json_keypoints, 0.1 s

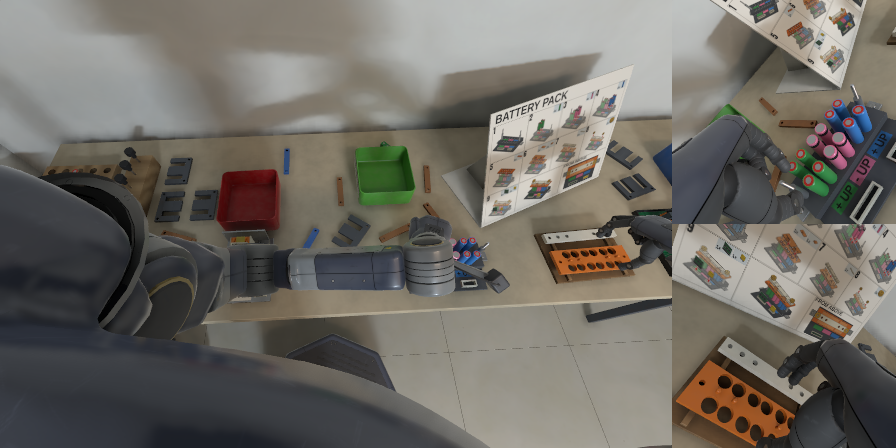R 569 -467 944, -1 1 -100, 89 46 0, 64, tips 15 7 125, 24 86 126, 6 86 125, -10 40 66, -21 39 60. L 392 -73 972, 5 -5 -100, -100 1 -5, 11, tips 16 -29 124, 15 -65 125, 7 -43 72, -10 -39 64, -22 -39 57. Base. Head 22 62. Camera 93 22 1557, 43 18 -88, 37 -93 0
{"right": {"points": [569.7, -468.0, 1063.7, 531.6, -486.6, 943.8, 606.5, -448.0, 943.6], "thumb": [15.1, 7.0, 124.6], "index": [23.7, 86.2, 125.7], "middle": [6.0, 86.4, 125.4], "ring": [-9.6, 39.9, 66.4], "little": [-21.4, 39.1, 60.1]}, "left": {"points": [386.1, -66.4, 1092.1, 376.9, -72.8, 971.6, 407.6, -73.1, 973.2], "thumb": [15.6, -28.6, 124.4], "index": [15.4, -65.5, 125.3], "middle": [6.7, -43.3, 72.2], "ring": [-9.5, -39.2, 63.6], "little": [-21.8, -39.4, 56.7]}, "base": [0.0, 0.0, 0.000], "head": [0.380, 1.082]}

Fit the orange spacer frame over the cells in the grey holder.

{"right": {"points": [570.4, -467.6, 1052.6, 532.4, -486.6, 932.6, 607.5, -447.9, 932.5], "thumb": [15.2, 7.5, 124.5], "index": [23.7, 86.4, 125.7], "middle": [5.9, 85.9, 125.3], "ring": [-9.6, 39.9, 66.5], "little": [-20.6, 38.9, 59.7]}, "left": {"points": [372.8, -22.2, 1095.0, 367.8, -33.5, 974.7, 398.3, -33.8, 977.4], "thumb": [15.4, -28.8, 124.4], "index": [15.3, -65.2, 125.3], "middle": [5.7, -43.3, 74.2], "ring": [-9.5, -39.2, 65.6], "little": [-21.8, -39.4, 58.7]}, "base": [0.1, 0.0, 0.000], "head": [0.381, 1.082]}
